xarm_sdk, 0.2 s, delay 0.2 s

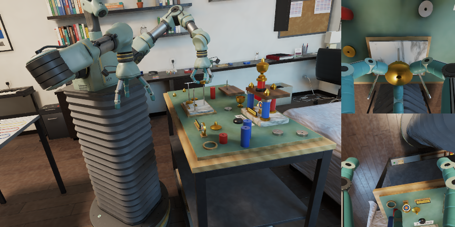R 354 -147 234, 0 0 -100, 0 100 0, 142, tips 0 -82 147, 71 41 147, -71 41 147. L 429 360 176, 0 0 -100, 94 -34 0, 41, tips 0 30 132, 24 -13 132, -25 -14 133. Base. Camera 922 -700 463, -54 76 -37, 84 54 -10
right.set_servo_cartesian([353.6, -146.6, 233.7, 180.0, -0.2, 179.9])
right.set_gripper_position(850)
right.move_thumb(0.0, -81.8, 146.7)
right.move_index(70.7, 40.8, 146.7)
right.move_middle(-70.7, 40.8, 146.7)
left.set_servo_cartesian([429.3, 359.8, 176.4, 180.0, -0.2, 70.2])
left.set_gripper_position(245)
left.move_thumb(0.0, 29.6, 132.4)
left.move_index(24.2, -13.4, 132.1)
left.move_middle(-24.5, -13.6, 132.6)
base.move(0.0, 0.0, 0.0)

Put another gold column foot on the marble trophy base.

right.set_servo_cartesian([353.6, -146.6, 233.7, 179.9, -0.2, 179.9])
left.set_servo_cartesian([429.6, 360.5, 167.7, 180.0, -0.2, 70.2])
left.set_gripper_position(158)
left.move_thumb(0.0, 25.3, 130.6)
left.move_index(17.3, -10.3, 129.1)
left.move_middle(-17.2, -11.0, 129.9)
base.move(0.1, -0.1, 0.0)
